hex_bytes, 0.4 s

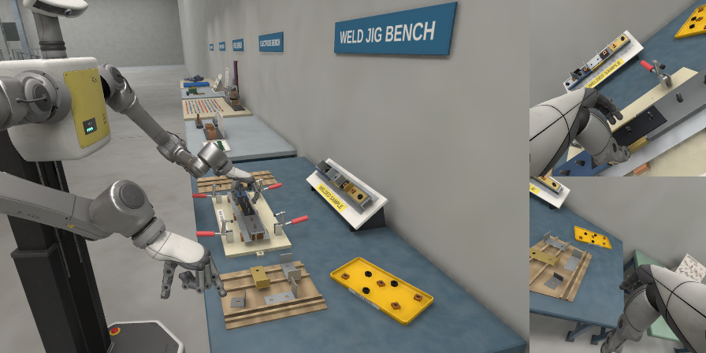R -160 464 563, 0 100 0, 100 0 -6, 69, tips 9 -7 134, 16 110 135, 7 47 81, -11 44 71. L -92 563 1206, 3 100 2, -97 4 -26, 50, tips 13 -18 134, 26 -83 136, 7 -84 136, -10 -44 70. Base. Camera 649, -1 36 93, 100 3 0

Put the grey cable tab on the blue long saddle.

9F58E59227A97FC7C98D38228A17FD80174A7FC8008008008008008004CE7FA62B7EC7F184A85B800800800800800800800800800800800800800800800
